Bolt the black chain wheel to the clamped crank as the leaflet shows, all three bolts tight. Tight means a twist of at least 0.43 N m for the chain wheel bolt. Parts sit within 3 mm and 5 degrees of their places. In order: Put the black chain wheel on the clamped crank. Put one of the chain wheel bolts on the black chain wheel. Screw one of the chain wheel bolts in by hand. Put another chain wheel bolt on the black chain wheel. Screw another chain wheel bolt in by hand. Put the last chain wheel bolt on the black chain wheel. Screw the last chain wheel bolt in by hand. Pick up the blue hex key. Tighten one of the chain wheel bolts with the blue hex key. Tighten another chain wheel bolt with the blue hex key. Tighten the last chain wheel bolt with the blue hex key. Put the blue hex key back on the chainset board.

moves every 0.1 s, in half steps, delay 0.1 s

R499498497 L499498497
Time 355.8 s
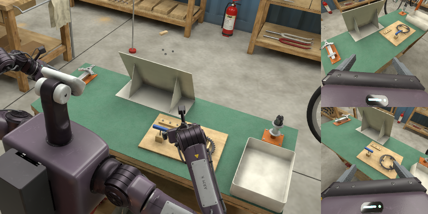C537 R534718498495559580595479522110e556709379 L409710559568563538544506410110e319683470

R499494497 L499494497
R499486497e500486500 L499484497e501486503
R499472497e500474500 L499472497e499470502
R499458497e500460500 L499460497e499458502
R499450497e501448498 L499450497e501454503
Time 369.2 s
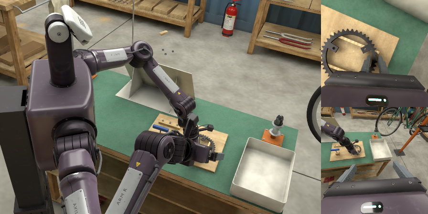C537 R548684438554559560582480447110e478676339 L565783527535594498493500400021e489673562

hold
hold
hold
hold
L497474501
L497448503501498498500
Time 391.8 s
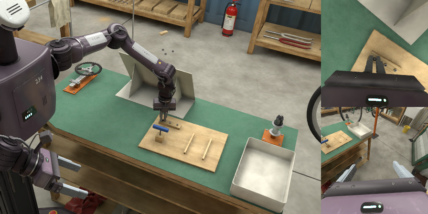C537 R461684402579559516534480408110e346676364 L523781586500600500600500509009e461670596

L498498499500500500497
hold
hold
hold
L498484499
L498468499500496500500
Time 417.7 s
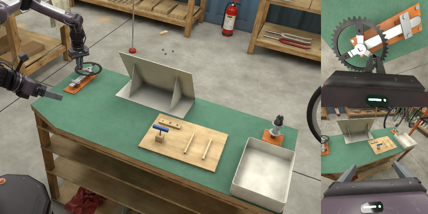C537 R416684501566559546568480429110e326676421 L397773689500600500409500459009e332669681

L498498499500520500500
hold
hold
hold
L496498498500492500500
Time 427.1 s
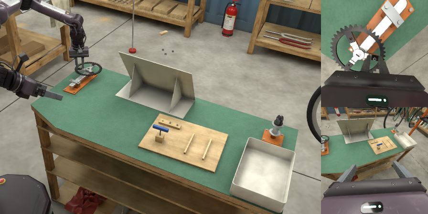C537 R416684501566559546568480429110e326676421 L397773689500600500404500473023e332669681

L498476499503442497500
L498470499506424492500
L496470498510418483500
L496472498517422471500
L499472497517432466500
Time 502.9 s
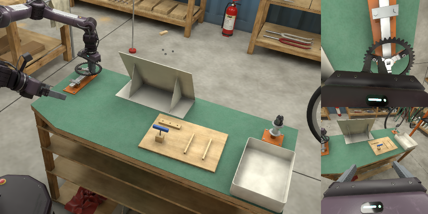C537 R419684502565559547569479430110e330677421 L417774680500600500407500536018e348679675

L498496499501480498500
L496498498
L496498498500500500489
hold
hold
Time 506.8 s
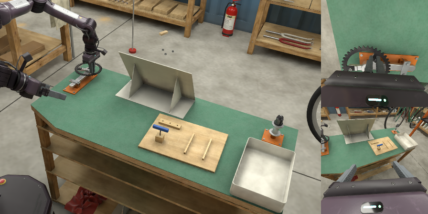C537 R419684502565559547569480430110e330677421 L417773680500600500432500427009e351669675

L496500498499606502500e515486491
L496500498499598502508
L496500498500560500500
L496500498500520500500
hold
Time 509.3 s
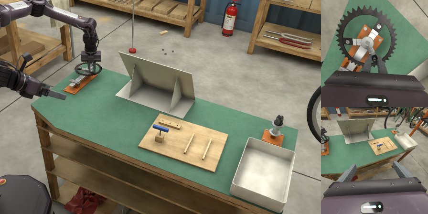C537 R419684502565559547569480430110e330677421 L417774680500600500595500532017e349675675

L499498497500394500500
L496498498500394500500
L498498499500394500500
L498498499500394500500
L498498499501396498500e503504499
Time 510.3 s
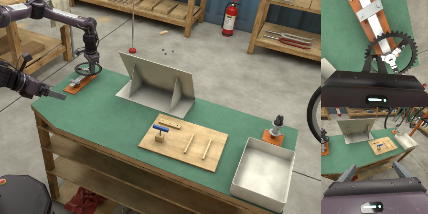C537 R419684502565559547569480430110e330677421 L417773680500600500421500561017e348679675

L496498498500402500500e503504497
L498498499500440500500
L501498498501480498500
hold
L496498498500500500490
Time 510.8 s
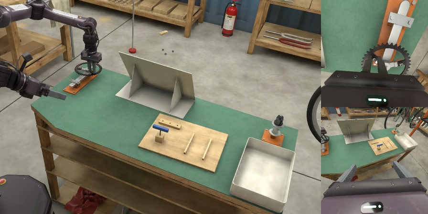C537 R419684502565559547569480430110e330677421 L417773680500600500404500528017e348680675

hold
hold
L498498499
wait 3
L497498501500500500497
hold
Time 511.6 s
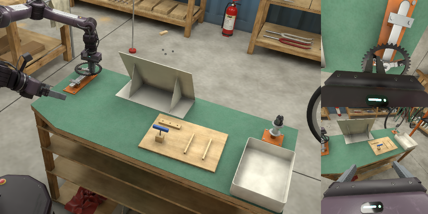C537 R419684502565559547569480430110e330677421 L417773680500600500404500528009e348680675

hold
L497498501500546500500
L496498500500592500500
L498498499500604500500
L498498499500606500500
L498498499500606500500
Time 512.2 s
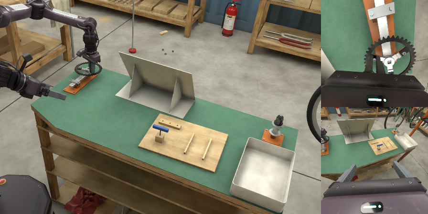C537 R419684502565559547569480430110e330677421 L417773680500600500449500586009e348679675

L498498499500606500500e505490498
L498498499500606500500
L498498499500606500500
L498498499500606500500
L496498498500606500500
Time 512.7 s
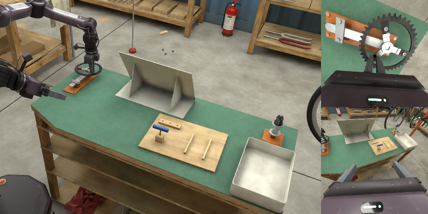C537 R419684502565559547569480430110e330677421 L417773680500600500538500592009e349677675

L496498498500606500500e507490499
L497498497500606500500
L497498497500606500500
L497498497500606500500
L497498497500606500500
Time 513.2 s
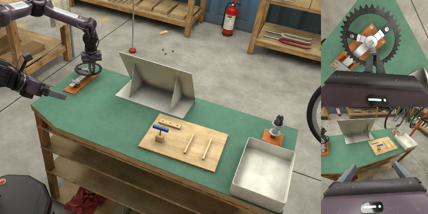C537 R419684502565559547569480430110e330677421 L417773680500600500600500505009e349674675

L497498497499606502500e511486494
L495498496499606502500
L495498496500606500500
L495498498500606500500
L495500498500606500500
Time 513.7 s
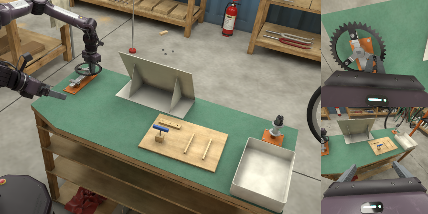C537 R419684502565560547569480430110e330677421 L417774680500600500556500417009e350671675

L495500498500606500500
L495500498499606502500
L495500498499606502500e513490495
L495500498499606502500
L495500498500606500500
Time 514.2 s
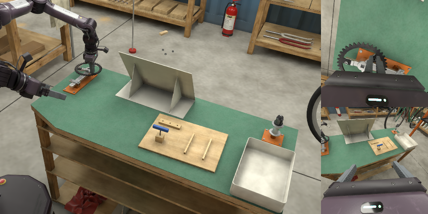C537 R419684502565559547569480430110e330677421 L417774680500600500458500409009e351669675

L495500498500606500500
L496500500499606502500
L496500500499598502500e515488491
L496500500500560500500
hold
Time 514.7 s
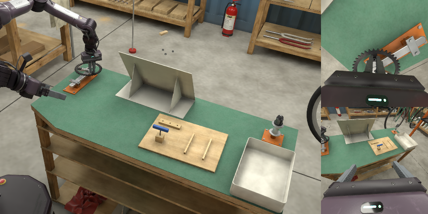C537 R419684502565559547569480430110e330677420 L417774680500600500404500474009e352666674

hold
L496500500502500501500
hold
hold
L496500500500498500525
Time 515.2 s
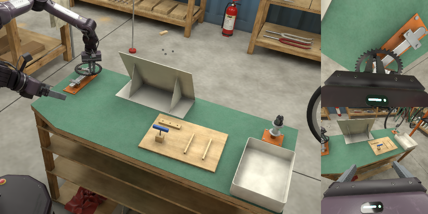C537 R419684502565559547569480430110e330677420 L417774680500600500403500475009e352666674

hold
hold
hold
L501500498500500500500
hold
L501494498500498500500
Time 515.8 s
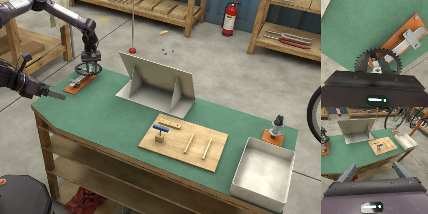C537 R419684502565559547569480430110e330677420 L417774680500600500403500475034e353666674

L498474499500482500500
L498450499501462498500
L500426496502438490500
L503414488504420482500
L514416478502412475500
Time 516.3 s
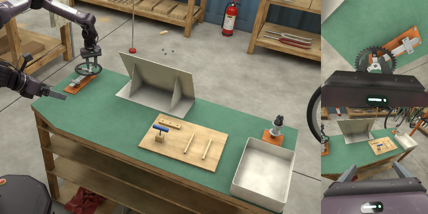C537 R419684502565559547569480430110e330677421 L418759679507600503425507435034e343664678

L527428464501410468500
L539446452498410464500
L548458442492414464500e505492498
L548468442488426468500
L542472449487440475500
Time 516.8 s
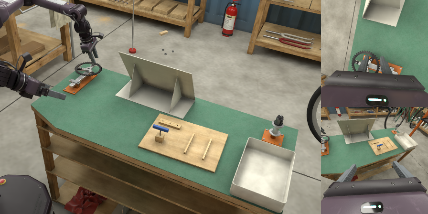C537 R419684502565559547569480430110e330676420 L427745667530595513493516402034e339663679

L529480460489456484500
L519486471491472490500
L509492484
L500496496498496499500
L497498501
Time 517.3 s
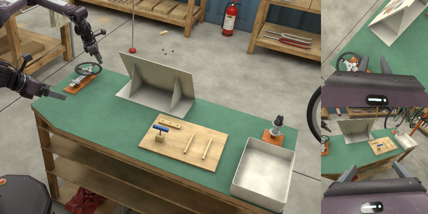C537 R419684502565559547569480430110e330677421 L434741659536592516524508403034e343662678

hold
hold
hold
B502499498
B508494492
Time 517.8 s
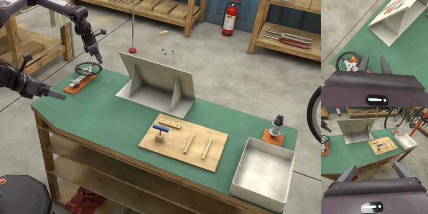C537 R419684501566559546568479430110e330677420 L435741659536592516524507403034e344662678

B517488483
B526482474
B533476466
B539471460
B543468456
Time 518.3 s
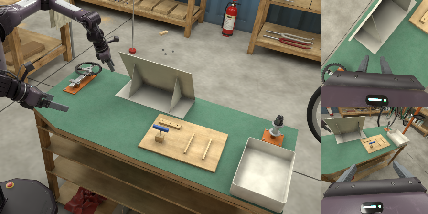C537 R429684478570560539560480423110e330677407 L461741633537592512514507401034e373662661

B545466453
B545465452
B545466453
B542469456
B538472461
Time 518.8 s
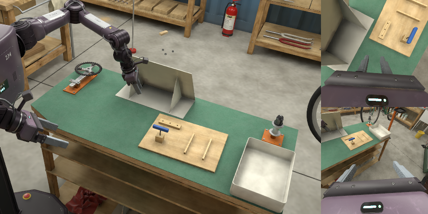C537 R439685433576560525544480413110e329677385 L501741579539592505494508400034e416662628

B532476467
B525482475
B517488483
B508495492
hold
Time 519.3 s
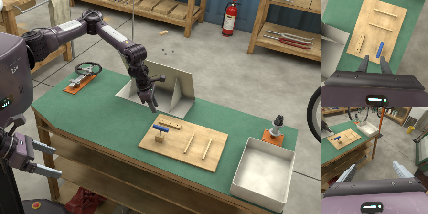C537 R440685416578559520538480410110e327677375 L512741558539592503487508401034e434662610

hold
hold
hold
hold
hold
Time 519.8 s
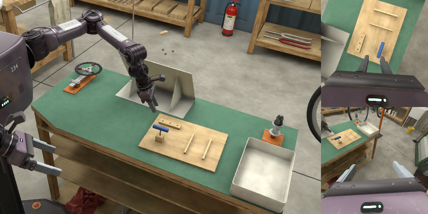C537 R440684418578559520538480410110e327676375 L512741559539592502487508401034e434662609

hold
hold
hold
L511512490502506510500
L525526478504512519500
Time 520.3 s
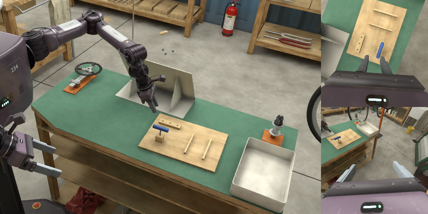C537 R439684418578559519538479410110e327677375 L514743558534594502484508402034e436662607

L528536475504516530500
L522540481503518538500
L515538487501518538500
L506538492499516532500
L502536496499512522500
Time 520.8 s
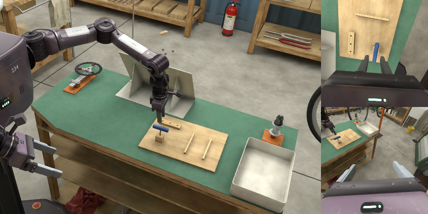C537 R440685418578560519538480410110e327677375 L519754553504600500468502405034e453663586

L498532499500508509500
L498518499499504502500
L497504501500502500500
hold
hold
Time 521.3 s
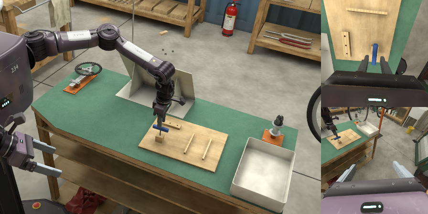C537 R440684418578559520538480410110e327677375 L519758553500600500463500407034e455665581

L497516501
L497534501
L497544501
L499542502
L498536499
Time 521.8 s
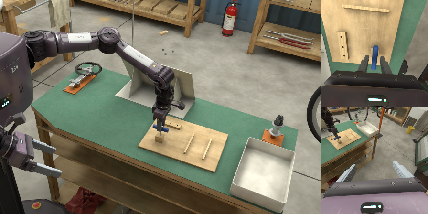C537 R440684418578559520538480410110e327677375 L519767553500600500464500407034e456669579

L496526500
L496512500
L497502501
hold
L497498501500500500466
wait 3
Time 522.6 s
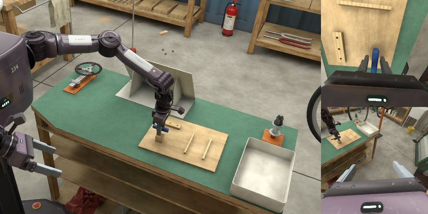C537 R440684418578559520538480410110e327677375 L519771553500600500464500407033e456671578

hold
hold
hold
hold
L497478501
L497456501
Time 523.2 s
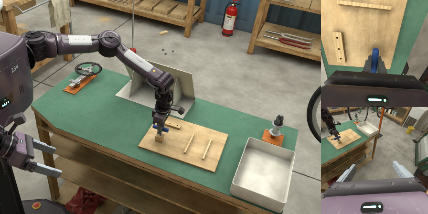C537 R440684418578559520538480410110e327677375 L519769553500600500463500407015e456670579

L497444501
L496440500500494500500
L496432500501464498500e497470512
L493428506500430496500e491462516
L485432515500410491500e480458535
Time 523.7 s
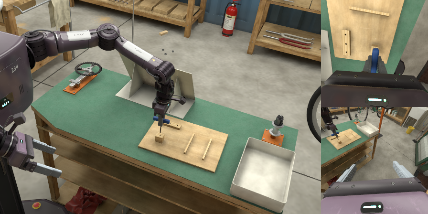C537 R440684418578559520538480410110e327677375 L519754553502600500483501402015e453662584

L473440527499400487500e468462552
L463460538496396485500e459478563
L457480547494396484500
L457492549491396481500
L457500549489396480500
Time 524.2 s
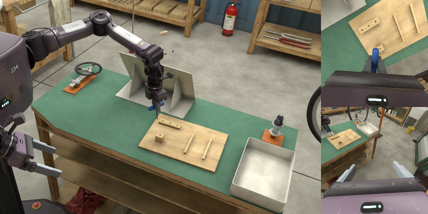C537 R440684418578559520538480410110e327677375 L511743563514599504571493430015e440658603

L457502549486396478500
L457502549482398477500
L456502550477400477500
L455502552475402478500
L458502551477412483500
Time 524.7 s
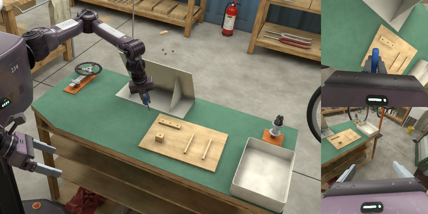C537 R440684418578559520538480410110e327677375 L499744577529595509592469523015e421665619

L464502545478428486500
L473500536483446490500
L480500526489464495500
L488500512495482498500
hold
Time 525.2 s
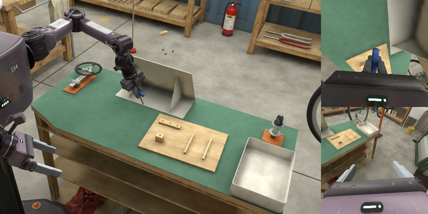C537 R440684418578559520538480410110e327676375 L491744587534593511562469572015e410668624

hold
hold
L497498501
hold
B498502502
B490507510
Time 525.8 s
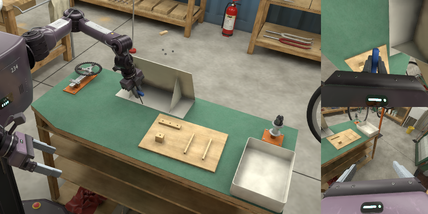C537 R440684418578559520538480410110e327677375 L491744587534594511562469572015e409668624

B479513520
L492498508 B469520530
B460525539
B453529545
B450531549
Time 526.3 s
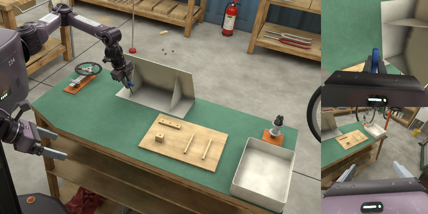C537 R436684447575559529549479415110e330677390 L465744622532593515553469579015e379668647

B448532550
B448532550
B452530547
B458526542
B464522535
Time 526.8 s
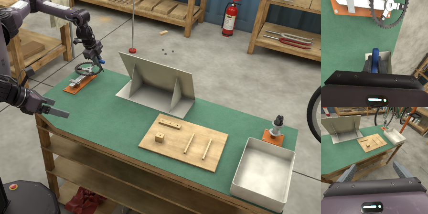C537 R424684489568559542564479426110e330677413 L421744666529594520537469588015e332668675

B473517526
B484511516
hold
hold
hold
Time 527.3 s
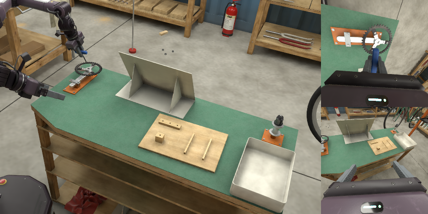C537 R419684500566559546568479429110e329677420 L407744676528593522533469589015e318668681

hold
hold
hold
hold
hold
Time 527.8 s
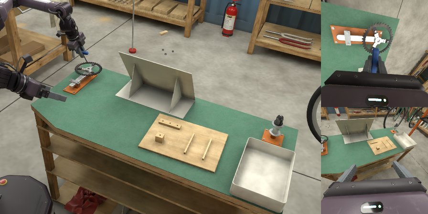C537 R419684500566559546568479430110e329677419 L407744676528593522532469589015e317668681

hold
hold
L485498509492480499500
L471498522484456497500
L466502533473436501500
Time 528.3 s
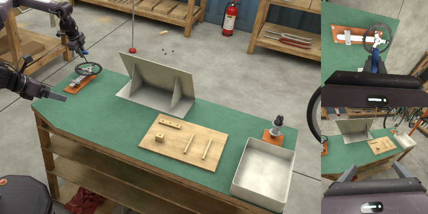C537 R420684500566559546568480429110e329677419 L404744678525595521517475595015e316668681

L468508538466422507500
L474518534466414513500
L480528530470412517500
L487534520477420516500
L492536512485434513500
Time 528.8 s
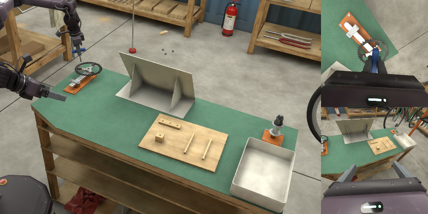C537 R420684500566559546568480429110e329676419 L398750687505600505449499586015e324667681

R495498498 L493534506492454508500
L495526502497474501500
L498512499
L496502498500498500500
hold
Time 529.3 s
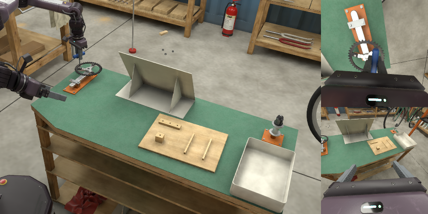C537 R420684500566559546568479429110e329677419 L398757689500600500425500567015e328667681

hold
hold
hold
L498502499
L498506499
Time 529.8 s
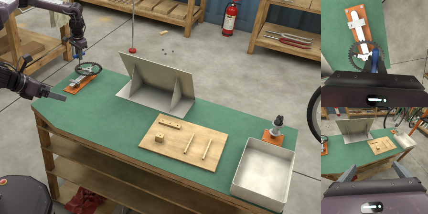C537 R420684500566559546568480429110e329676419 L398758689500600500425500567015e328667681

L498508499
L498508499501504498500
L496506498501528498500
L498506499500554500500
L497506501499566502500
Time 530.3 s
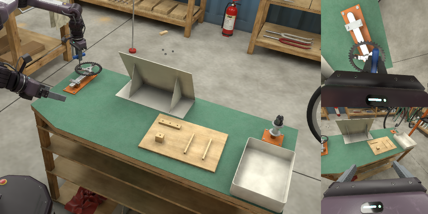C537 R419684500566559546568480429110e329676419 L398758689500600500441500581015e328667681

L497506501500570500500
L498506499500568500500
L498506499500568500500
L497506501500568500500
L497506501501568498500
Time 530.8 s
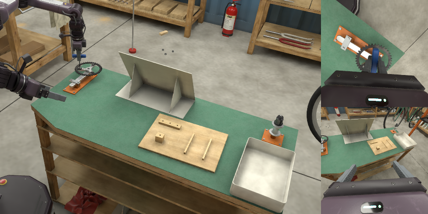C537 R420684500566559546568480429110e329676419 L397758689500600500502500600015e328667681

L498506499501568498500
L500506500500570500500
L500506500500570500500
L500506500501568498500
L500504500501568498500
